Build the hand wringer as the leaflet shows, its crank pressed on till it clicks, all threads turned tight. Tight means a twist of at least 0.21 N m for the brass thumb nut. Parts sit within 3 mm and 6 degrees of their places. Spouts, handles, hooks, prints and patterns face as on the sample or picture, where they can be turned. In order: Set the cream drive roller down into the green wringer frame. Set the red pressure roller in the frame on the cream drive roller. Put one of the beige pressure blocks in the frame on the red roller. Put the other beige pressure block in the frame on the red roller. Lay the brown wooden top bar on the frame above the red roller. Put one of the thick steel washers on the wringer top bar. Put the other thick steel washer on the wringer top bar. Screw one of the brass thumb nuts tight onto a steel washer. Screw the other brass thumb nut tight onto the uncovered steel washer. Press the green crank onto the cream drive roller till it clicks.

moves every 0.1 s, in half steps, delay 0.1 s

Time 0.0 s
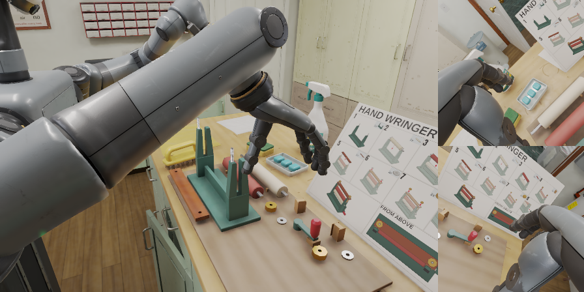C524 R526561361499600500598501518096t517487622i529606624m506607625r482607621e449536290 L506545461501600500402501482096t517513622i529394623m506393625r482393621e430539521

hold
R500494500 L500494500
R500480500e500482500 L500480500e500482500
R500464500e500466500 L500464500e500466500
R498454499e502458501 L497454501e500458500
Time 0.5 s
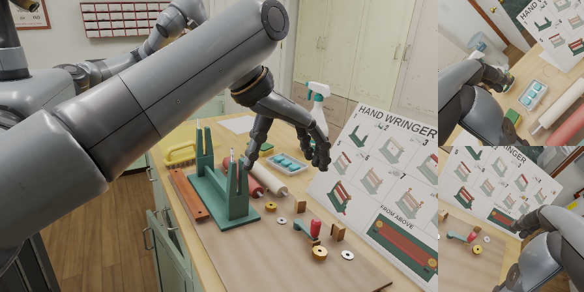C524 R526558361499600500598501518096t517487622i529606624m506607625r482607621e449534290 L506542461501600500402500482096t517513622i529394623m506393625r482393621e430538521

R497454501e502458501 L497454501e500456500
R500460500e498456499 L500462500e499458502
R500476500e496466498 L500476500e497470501
L500492500
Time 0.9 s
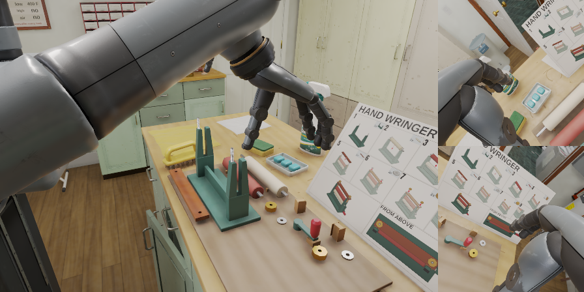C524 R526548361499600500598501518096t517487622i529606623m506607625r482607621e449523290 L506533461501600500402501482096t517513622i529394623m506393625r482393621e430527521

hold
hold
hold
hold
hold
